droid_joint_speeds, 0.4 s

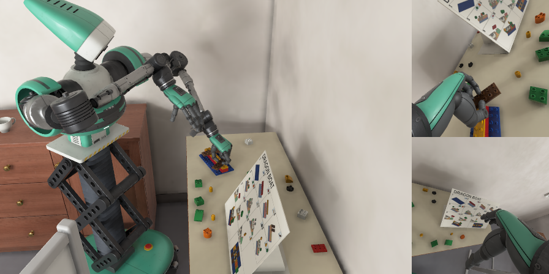R joints 112 21 -85 111 -108 94 -92, 428 40 1136, 0 -1 -100, 100 0 0, 96, tips 15 -12 123, 21 106 124, 4 106 125, -13 107 122, -28 104 102. L joints 34 81 -67 115 32 -32 53, 417 322 790, 0 0 -100, -99 15 0, 8, tips 18 -30 107, 18 -61 108, 7 -45 63, -10 -43 56, -22 -42 51. Torso joints 291. Base. Camera 1018 -863 1700, -43 75 -50, 87 49 -2

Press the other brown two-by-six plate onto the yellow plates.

[0.00, 0.00, 0.00, 0.00, 0.00, 0.00, 0.00, 0.00, 0.000, 0.000, 0.000, 0.000, 0.000, 0.000, 0.000, 0.000, 0.000, 0.000, 0.000, 0.000, 0.000, 0.000, 0.000, 0.00, 0.37, -0.17, -0.13, 1.45, 0.66, -1.87, 1.00, 0.000, 0.000, 0.000, 0.000, 0.000, 0.000, 0.000, 0.000, 0.000, 0.000, 0.000, 0.000, 0.000, 0.000, 0.000, 0.000, 0.000, 0.000, 0.000]
